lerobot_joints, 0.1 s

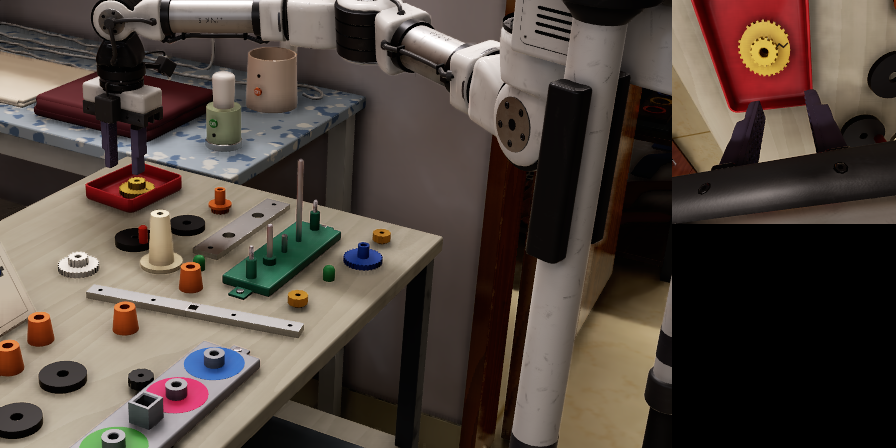R joints 18 93 -97 55 -84 85 110, 903 107 71, 1 0 -100, -96 -29 -1, 38. Torso joints 622. Base. Camera -397 1015 716, 62 -66 -43, -71 -70 4
{"j1.pos": 18.4, "j2.pos": 93.0, "j3.pos": -97.1, "j4.pos": 55.5, "j5.pos": -83.6, "j6.pos": 85.5, "j7.pos": 109.6, "grip.pos": 35, "t1.pos": 622.0, "forward.pos": 0.0, "left.pos": 0.0, "turn_left.pos": 0.0}

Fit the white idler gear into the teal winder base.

{"j1.pos": 18.5, "j2.pos": 93.7, "j3.pos": -97.1, "j4.pos": 64.2, "j5.pos": -83.6, "j6.pos": 84.9, "j7.pos": 118.0, "grip.pos": 35, "t1.pos": 622.1, "forward.pos": 0.0, "left.pos": 0.0, "turn_left.pos": 0.0}
